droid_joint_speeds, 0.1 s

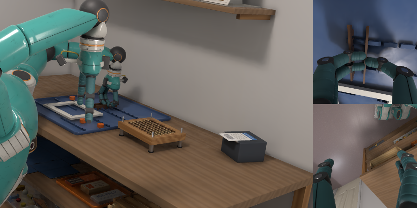R joints 67 143 2 108 -31 109 122, 292 -329 270, 0 0 -100, 0 100 0, 126, tips 0 -75 146, 12 74 147, -12 74 147. L joints 109 107 -77 86 -83 95 -55, 462 574 16, -8 13 -99, 50 -85 -16, 0, tips 0 9 129, 12 -7 130, -12 -7 130. Torso joints 306. Base. Camera 177 -1576 637, 22 94 -26, 97 -20 11

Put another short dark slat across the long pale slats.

[0.01, 0.00, -0.01, 0.00, 0.00, 0.00, 0.00, 0.00, 0.000, 0.000, 0.000, 0.000, 0.000, 0.000, 0.000, 0.000, 0.000, 0.14, -0.02, 0.18, -0.09, -0.04, 0.32, -0.03, 1.00, 0.000, 0.000, 0.000, 0.000, 0.000, 0.000, 0.000, 0.000, 0.000, 0.000, 0.000, 0.000, 0.00]
